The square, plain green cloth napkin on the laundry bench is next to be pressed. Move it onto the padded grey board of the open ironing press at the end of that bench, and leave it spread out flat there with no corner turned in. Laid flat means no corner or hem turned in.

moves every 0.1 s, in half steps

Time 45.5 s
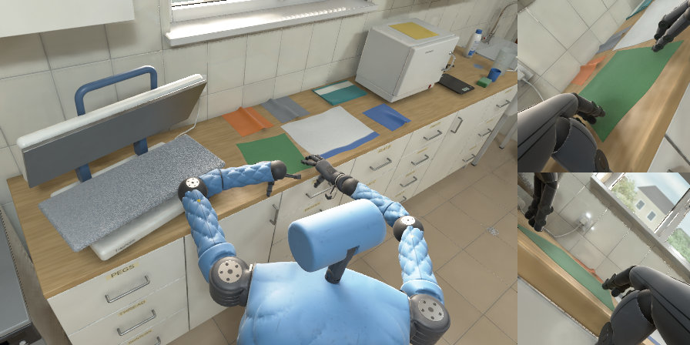C542 R583761547466577554454436561096t517487622i529606623m506607625r482607621e644719439 L533753520493599512517513402096t517513622i529394623m506393625r482393621e470708454

R499528496 L500528498
R501520496 L501520496
R501510496 L501512496
hold
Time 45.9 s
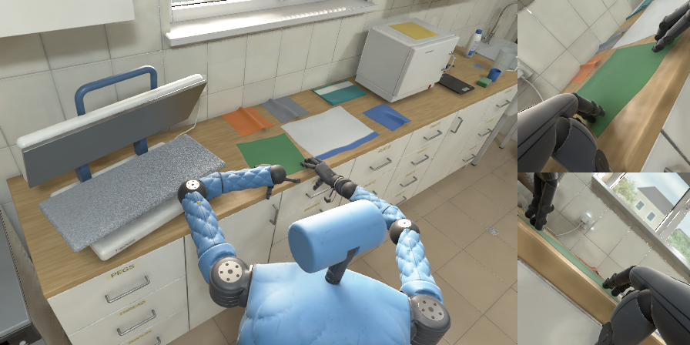C542 R583764547465576555454435561096t517487622i529608623m506608624r482607621e642722439 L533756519493599514517515403096t517513622i529393623m506391624r482393621e469710454

Ri500498501 Lm500502501
hold
R501504494i500497501m500498501 L501508496
R502502483 L506504480m500503501e504496501
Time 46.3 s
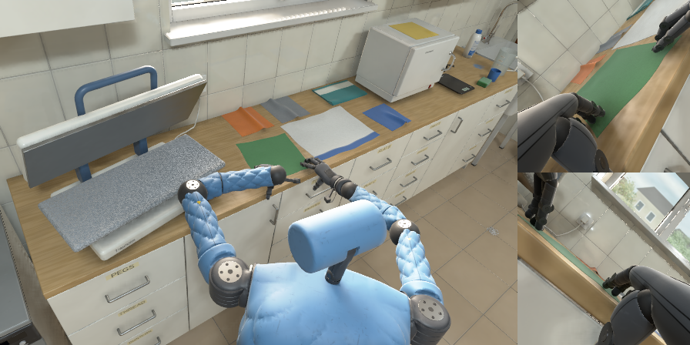C542 R583764546465576555454435561096t517487622i529608623m506609624r482607621e643723439 L533756519493599514518516403096t517513622i529393623m506390624r482393621e469710454

R506500470498498500500i500496502m500497501 L512502462496498501500i500501501e504494501
R508500461498496500500 L516500451m500505502e502498502
R508500461i500495502m500496501 L517500449496498499500i500502501m500506502e509500504
R508500461500496498500 L517502449496496499500i500502501
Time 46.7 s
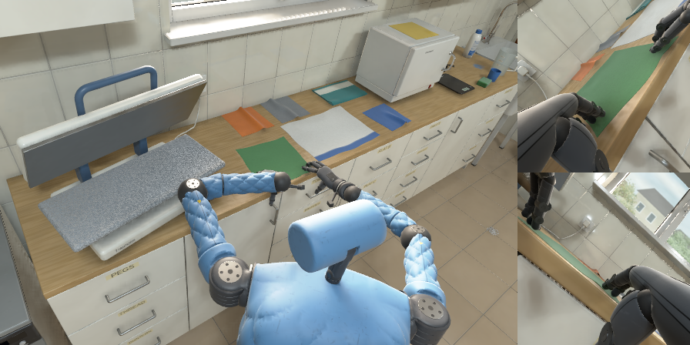C542 R585763540464576554453435560096t517487622i529606623m506607625r482607621e652725436 L537756510492599514520515403096t517513622i529394624m506391625r482393621e469709454

R508502461m500497500 L517502449
R506502464498496498500 L516502451496498501500m500505501
R507502466 L514502454496498501500m500505501
R506502472m500499500 L512502461496498501500
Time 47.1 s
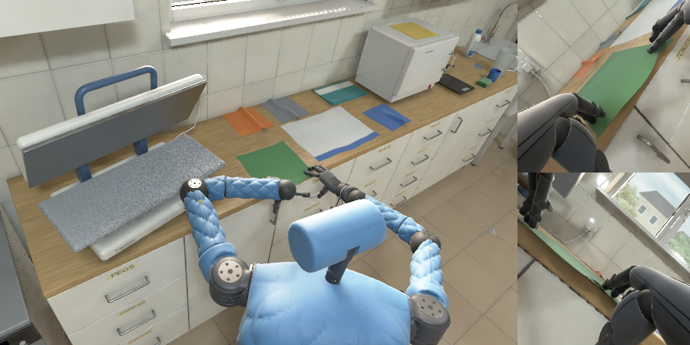C542 R586763533463576553452435559096t517487622i529606624m506606625r482607621e660728433 L540756500492599514521515404096t517513622i529395624m506392625r482393621e471709454

R503504479500498500500 L510502469i500499500m500505501
R501502485i500498501 L506502482
R500502492 Lm500505500
Rm500500499
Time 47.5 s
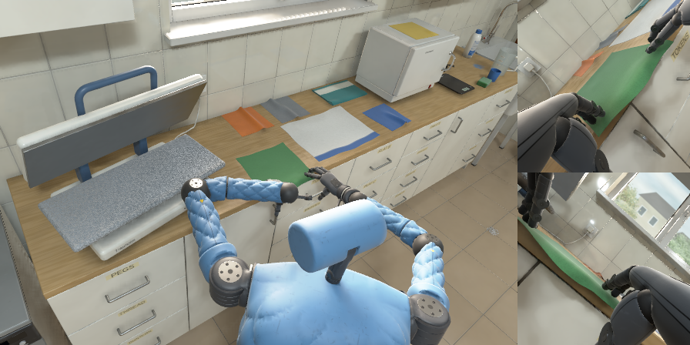C542 R587763531462576553452435558096t517487622i529606624m506606625r482607621e662730431 L540756498492599514522515404096t517513622i529394623m506393624r482393621e472709455

Rm500501500
hold
L501502496
Lm500504501
hold
R499500496500500500500t500504501i499494501m500495500r500496500 L501502496498500498500t500496501i499509501m500507500r500505500
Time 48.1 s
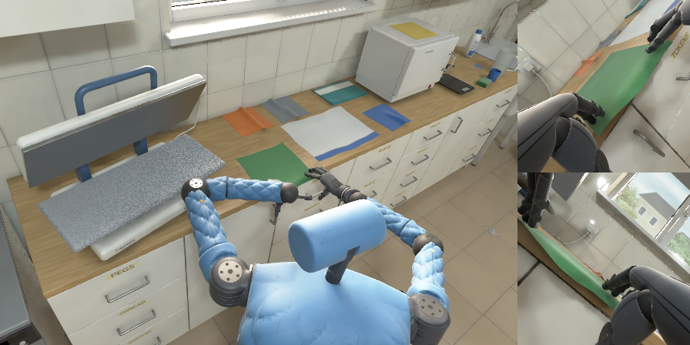C542 R587763531462576553452435558096t517487622i529606624m506607625r482607621e662729431 L541756498492599513522515404096t517513622i529394623m506393624r482393621e472709455

R496492501505498505500r500495500 L503502495
R493486504511496512500t500504501m500495500r500495500 L503500495500500500500t500496501i499508501r500505500
R493484508516496515500t500506501i500497500m500495500r500495500 L502496498509502502500t500493501i499508501m500507501r500505500
R492482508518498518500t500508501i500501499m500495500r500495500 L500494502519504502500t500492501i499508501m500507501r500505500e496498499
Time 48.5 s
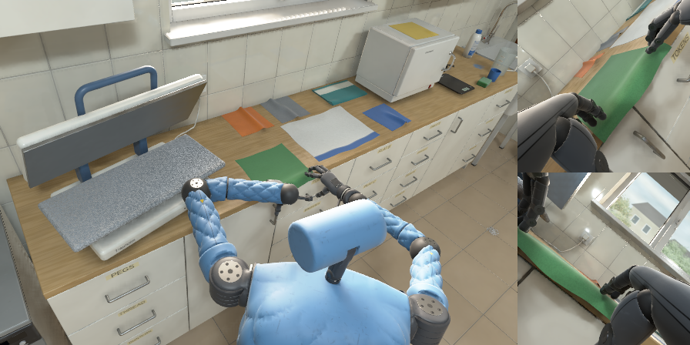C542 R585761533455568558456427552090t517492623i528595627m506601625r483601621e661735430 L541755498491598517521518404090t517507623i528402624m506400624r483399621e472709455

R492482508521498520500i500502498m500495500r500495500 L497494505527506502500m500506500r500505500
R492484510520496518500t500505500m500495500r500495500 L497496507531506503500t500495500i500505500m500505500r500505500
R492482510518496518500t500504500m500495500r500495500 L499498506531506503500t500496500i500504500m500505500r500505500
R492482508518498518500t500504500i500499499m500495500r500495500 L500500508531506503500t500496500i500504500m500505500r500505500
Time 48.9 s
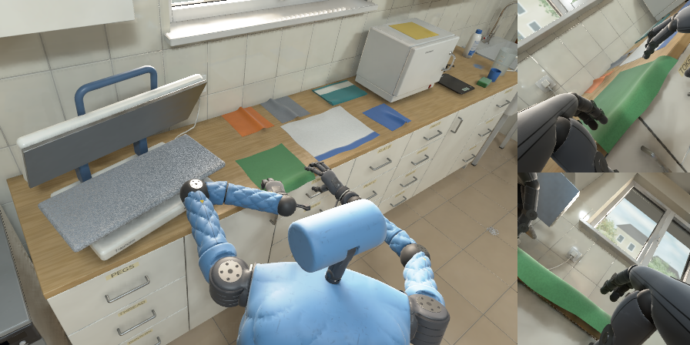C542 R583757536445552565466415539079t517500624i528597625m506595624r483594621e655743430 L540755501491592539516540410074t517499624i528410625m506407624r483406621e471710454

R493486506516498515500t500504500i500496500m500495500r500495500 L498502509533506503500t500496500i500505500m500505500r500505500
R495488503510498510500t500504500i500495500m500495500r500495500 L498502509533506503500t500496500m500505500r500505500e504512501
Rt500504500i500495500m500495500r500495500 L497502507531506503500t499496500i500504500m500505500r500505500e502510502
Rt500504500i500495500m500495500r500495500 L500498508531506503500t499496500i500505500m500505500r500505500
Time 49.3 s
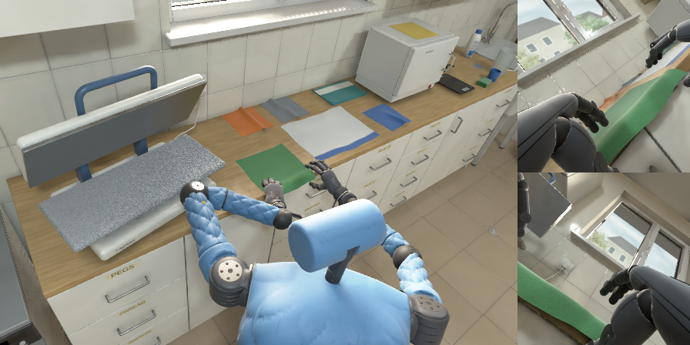C542 R582754538440542568472409532069t517505624i528592625m506589624r484588621e651746430 L540755504491579561511561422065t517495624i527415625m506413624r484412621e471713454

Rt500504500i500495500m500495500r500495500 L498500509533506503500t500496500m500505500r500505500
Ri500495500m500495500r500495500 L498500509533506503500t500496500i500505500m500505500r500505500
Rt499504500i500495500m500495500r500495500 L498500509531506503500t500497500i500505500m500505500r500505500e507514503
Ri500495500m500495500r500495500 L500498508530506504500t500496500i500505500m500505500r500505500e507510503
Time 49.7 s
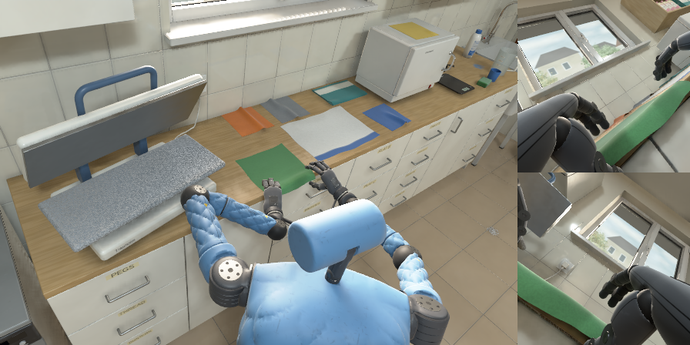C542 R582755538441542568472409532059t517509624i527586625m506582625r484582621e651746430 L540755507493562579506579439054t517491624i526421625m506419624r484418621e471717455

Rt500504500i500495500m500495500r500495500 L499498506525506503500t500496500i500505500m500505500r500505500e506512501
Rt500504500i500495500m500495500r500495500 L498500502516504500500t500496500i500505500m500505500r500505500
Ri500495500m500495500r500495500 L498498500508502500500t500496500i499505500m500505500r500505500
Rt500504500i500495500m500495500r500495500 Lt500496500i499505500m500505500r500505500
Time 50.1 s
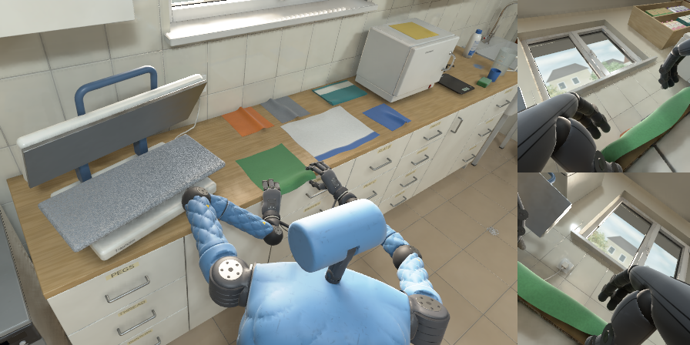C542 R582755538441542568472409532048t517513624i527580625m506576625r485576621e651745430 L539755508495550586504586450044t517486624i526427625m506426624r485424621e472718455

Rt500504500i500495500m500495500r500495500 Lt500495500i499505500m500505500r500505500
Rt500504500i500495500m500495500r500495500 Lt500495500i499506500m500505500r500505500
Rt500505500i500495500m500495500r500495500 Lt500495500i499506500m500505500r500505500
Rt500505500i500495500m500495500r500495500 Lt500495500i499506500m500505500r500505500
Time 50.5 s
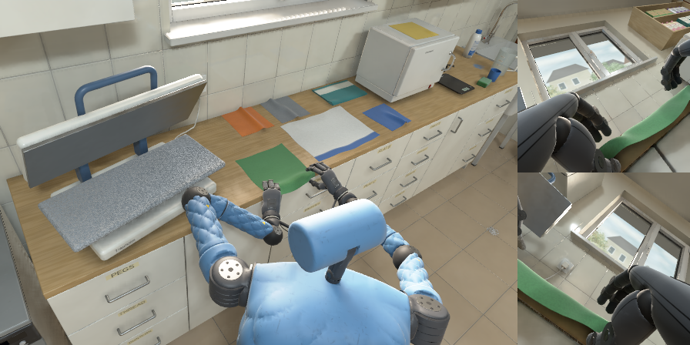C542 R582755538441542568472409532038t517518624i526574625m506570625r485570621e651745430 L539755508495550586503586450032t517481624i525434625m506432625r485430621e472718455

Rt500505500i500495500m500495500r500495500 Lt500495500i499506500m500505500r500505500
Rt500505500i500495500m500495500r500495500 Lt500494500i499506500m500505500r500505500
Rt500505500i500495500m500495500r500495500 Lt500494500i499506500m500505500r500505500
Rt500506500i500495500m500495500r500495500 Lt500494500i499506500m500505500r500505500
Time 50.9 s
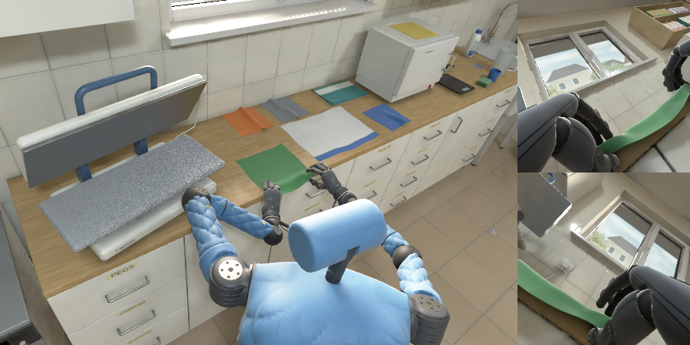C542 R582755538441542568472409532026t517523624i525567625m506564625r486564621e651745430 L539755508495550586504586450019t517475624i525441625m506438625r486436621e472718455

Rt500506500i500495500m500495500r500495500 Lt500494500i499506500m500505500r500505500
Rt500506500i500495500m500495500r500495500 Lt500494500i499507500m500505500r500505500
Rt500506500i500495500m500495500r500495500 Lt500494500i499507499m500505500r500505500
Rt500506500i499495500m500495500r500495500 Lt500494500i499507499m500505500r500505500
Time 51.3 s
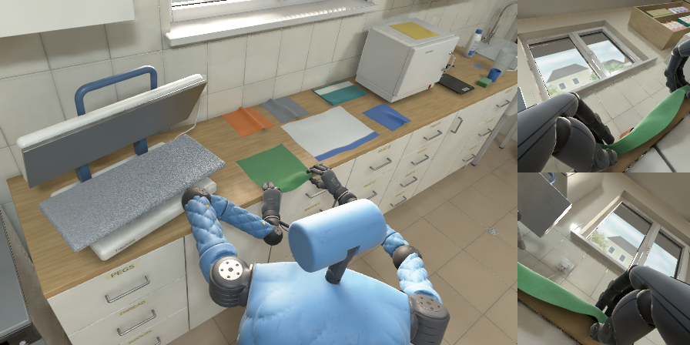C542 R582755538441542568472409532014t517530624i525562625m506559625r486558621e651745430 L539755508495550586504586450007t517469624i524447626m506444625r486442621e472718455

Rt500507500i499494500m500494500r500495500 Lt500492499m500505500r500505500
Rt500508499i499494499m500494499r500495500 L500498500t500496499m500505500r500505500
Rt500507500i499494500m500494500r500495500 Li500502500m500505500r500505500
Rt500507500i499494500m500494500r500494500 Lt500491498i500504499m500501499r501506500
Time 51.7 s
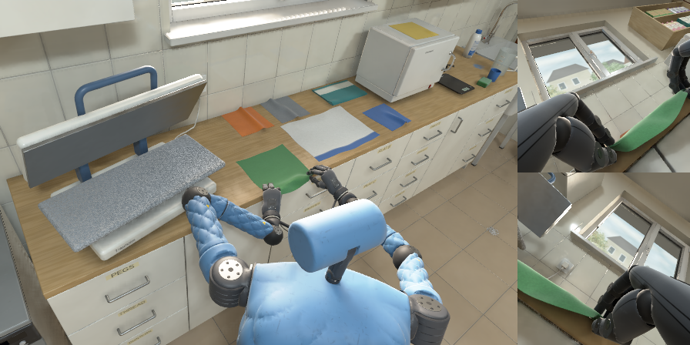C542 R582754538441542568472409532003t517536624i524556625m506554625r487552621e651745430 L539754508495550586504586450002t517468625i524450625m506449625r487448621e472718455

Rt500507499i499494499m500493499 Lt502480494i499510496m500503497
Rt500505499i499494499m500496498 Lt502477493i499512495m500504497
Rt501518494i499490497m500492496 Lt502477492i499513494
Rt503531487i499483493m500488494 Lt503474490i499516493m500506497
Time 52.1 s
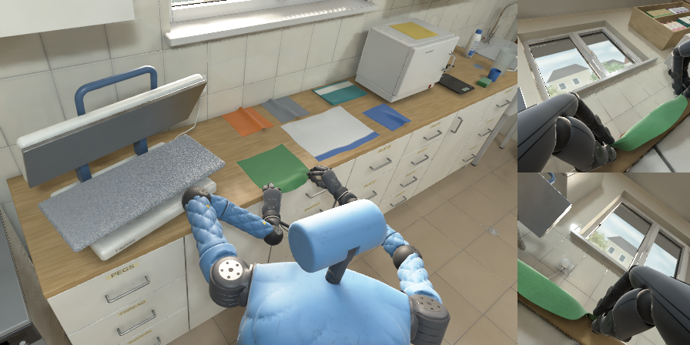C542 R582754537441542568472409532000t517536625i524552625m506553627r487548621e651745430 L540754508495550586504587450000t517466624i524449625m506449624r487453621e472718455

Rt506542478i498477488m500484491 Lt503470487i498518492m500507496
R500496498 L498498500t504468485i498521490m500508495
R500492498 L498492502498500500500t504465483i498523489m500509495
R498482500498500498500 L499482504494498501500t505462480i498524487m500510495
